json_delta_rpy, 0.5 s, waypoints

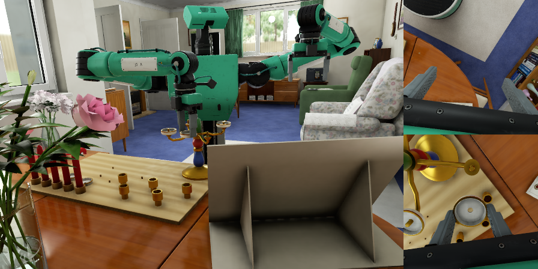R 576 -8 208, 0 -1 -100, 75 66 0, 52. L 352 407 344, 0 0 -100, 0 100 0, 110. Base. Camera 1427 134 427, -96 -11 -26, -10 99 -5

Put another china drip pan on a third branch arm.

{"right": {"position": {"x": -9.8, "y": 37.2, "z": 16.0}, "rotation": {"roll": 0.2, "pitch": -0.2, "yaw": 0.7}, "grip": 0.37}, "left": {"position": {"x": -0.4, "y": -0.8, "z": 0.6}, "rotation": {"roll": 0.0, "pitch": -0.1, "yaw": 0.0}}, "base": {"forward": 0.1, "left": 0.2, "turn_left": 0.0}}
